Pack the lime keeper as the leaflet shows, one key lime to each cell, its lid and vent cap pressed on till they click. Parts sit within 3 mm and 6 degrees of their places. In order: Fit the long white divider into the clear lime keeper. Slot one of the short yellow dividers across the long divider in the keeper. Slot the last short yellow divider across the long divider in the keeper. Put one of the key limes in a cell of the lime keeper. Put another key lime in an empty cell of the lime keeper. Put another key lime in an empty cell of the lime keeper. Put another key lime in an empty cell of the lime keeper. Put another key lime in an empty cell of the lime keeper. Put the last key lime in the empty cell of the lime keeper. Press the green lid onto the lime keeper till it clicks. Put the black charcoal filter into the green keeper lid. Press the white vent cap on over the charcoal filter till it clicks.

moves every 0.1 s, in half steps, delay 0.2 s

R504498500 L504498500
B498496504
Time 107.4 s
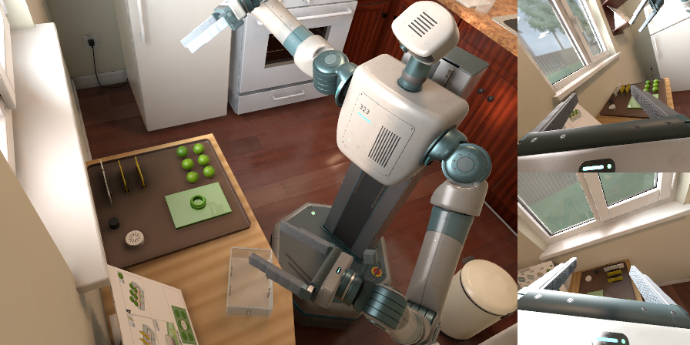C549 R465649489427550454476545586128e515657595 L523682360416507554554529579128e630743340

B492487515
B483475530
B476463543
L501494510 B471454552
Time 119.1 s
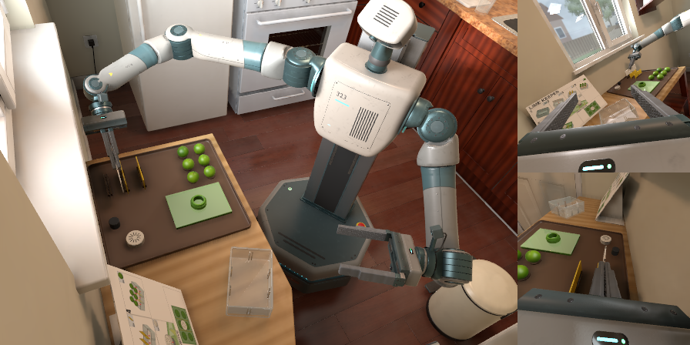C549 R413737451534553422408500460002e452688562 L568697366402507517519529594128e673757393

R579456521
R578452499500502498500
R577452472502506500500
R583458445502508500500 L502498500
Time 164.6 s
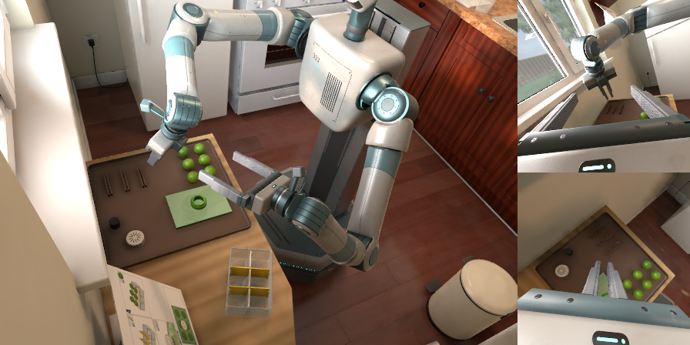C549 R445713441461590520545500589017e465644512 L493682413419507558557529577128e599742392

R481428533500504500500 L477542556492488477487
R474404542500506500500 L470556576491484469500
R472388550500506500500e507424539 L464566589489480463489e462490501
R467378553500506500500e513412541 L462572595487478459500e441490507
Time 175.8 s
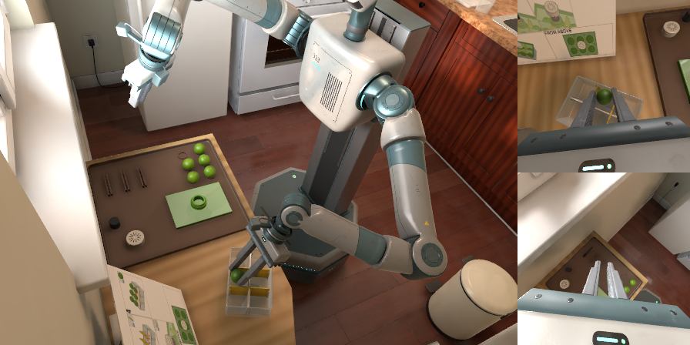C549 R435673457463590523551500586017e469616527 L510745368453585475453500588038e623705368

hold
L504498504
hold
hold
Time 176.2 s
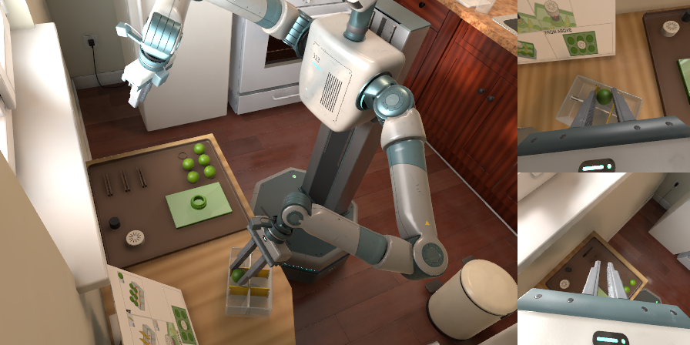C549 R435673457463590523551500586017e469616527 L510745369453585475453500588038e623704367

L502498502
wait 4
L500496502500500500513
hold
hold
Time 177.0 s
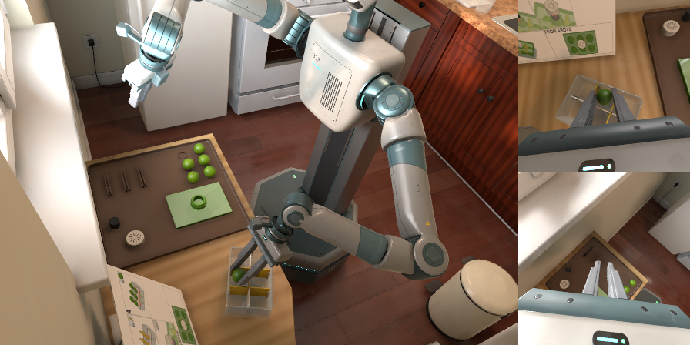C549 R435673457463590523551500586017e469616527 L511745369453585475453500588038e624704368

hold
L502494504
L502484504
L497472512
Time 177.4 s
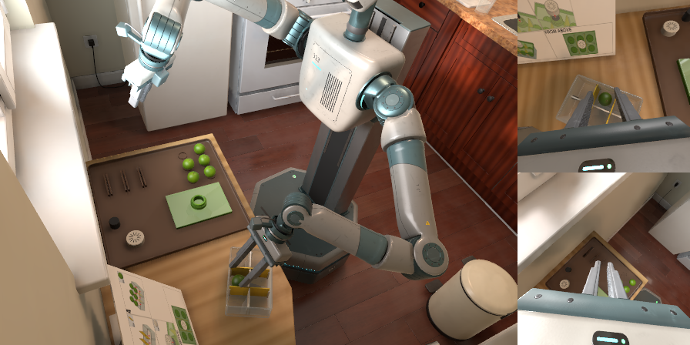C549 R435673457463590523551500586017e469616527 L511745369453585475453500588051e624704367

L492462525500502498500
L482462551500504496500e454492496
L469466578499508494500
L461478603497510494500
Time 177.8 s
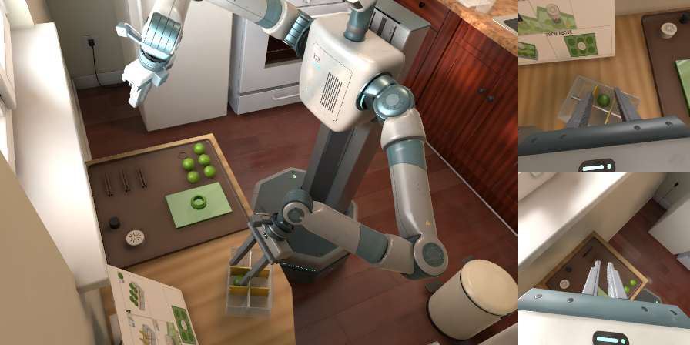C549 R435673457463590523551500586017e469616527 L510742370453585475453500588051e622704367

L454488621497514492500
L449498632497514490500
L446502638497514490500
L446504640497514490500
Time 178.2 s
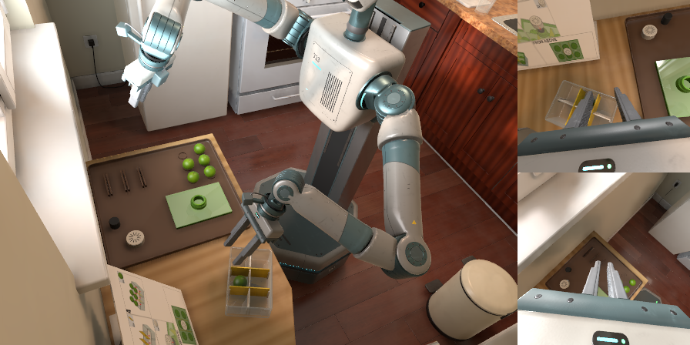C549 R435673457463590523551500586017e469616527 L505738383455586476458503591051e610704368

L448504640497514490500e364514543
L448504640497516490503e366484539
L448504640495516490500e366462537
L446502640495516492500e366438539
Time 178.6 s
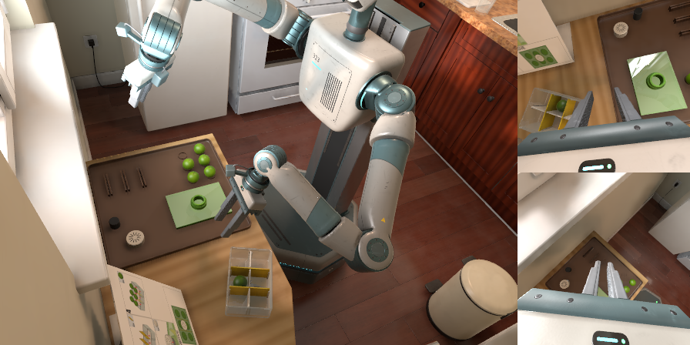C549 R435674457463590523551500586017e469616527 L496739405458588478465506593051e589708373

L448504640495514490500e365440549
L448504638497514490500e369438559
L448504638497514490500e374446568
L448504638497516492500e379454580
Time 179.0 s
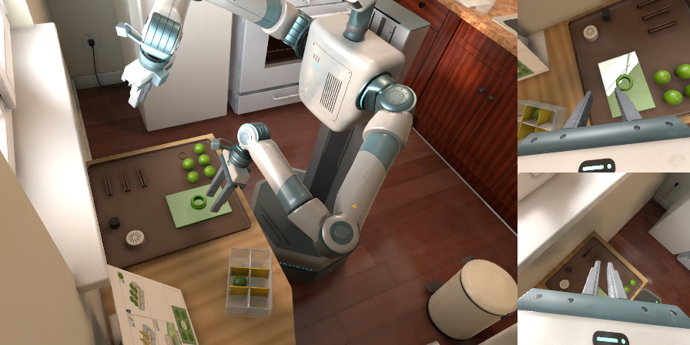C549 R435673457463590523551500586017e469616527 L488740427461590479473511596054e567701380

L448504638495516492500e382448586
L448504638495516492500e387458597
L448504638495514492500e395466604
L451504632495514492500e407484609
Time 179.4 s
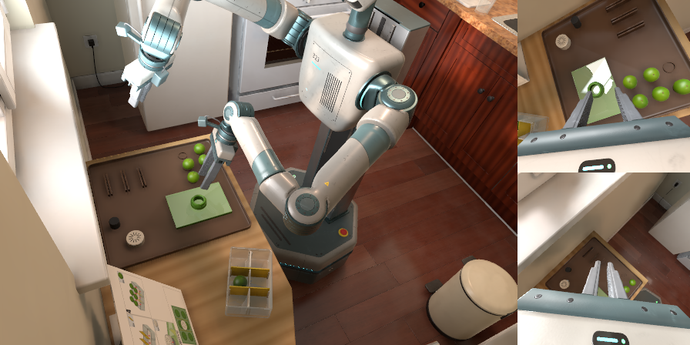C549 R434673457463590523551500586017e469616527 L479741449464591480482514597054e547693392

L456504623497512494500
L465502601497512494500
L474502574e456484565
L484500547498506498500e473480540
